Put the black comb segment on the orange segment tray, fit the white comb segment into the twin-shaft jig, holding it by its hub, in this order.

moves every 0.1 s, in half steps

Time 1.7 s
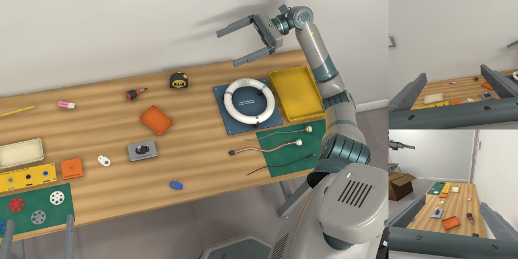C563 R559782471410524464466513593128e664812438 L438759321493514599599492508128e493810223

hold
hold
R500496497
hold
hold
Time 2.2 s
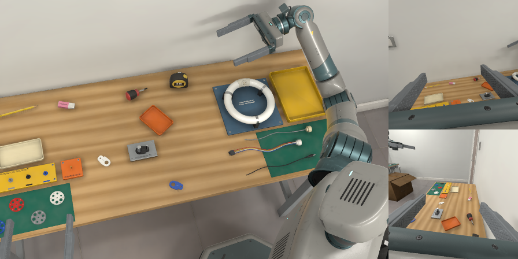C563 R559781471410524464466513593128e664811438 L438758321493514599599491508128e493809223

R486510483504500496460
R468526469504500490460
R445548448509502483460
R429562435510502479476
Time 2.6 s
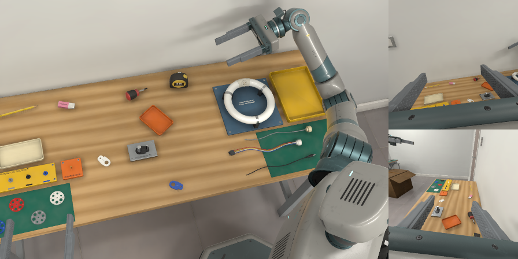C563 R555785467411529465467513594088e663811438 L438758321493514599599492508128e493809223

R421572423513502476500
R419574420512502475500
R417576419513502473500e471496516
R416576420513502473500e458496520
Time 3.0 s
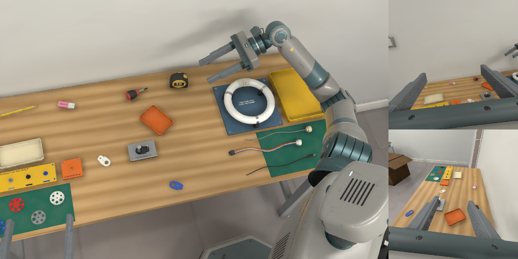C563 R541798454416544468470510595068e661811439 L438758321493514599599492508128e493809223

R414576419515502475500
R414576419515502475500
R416576420515502475500
R417576422515502475500e404516512
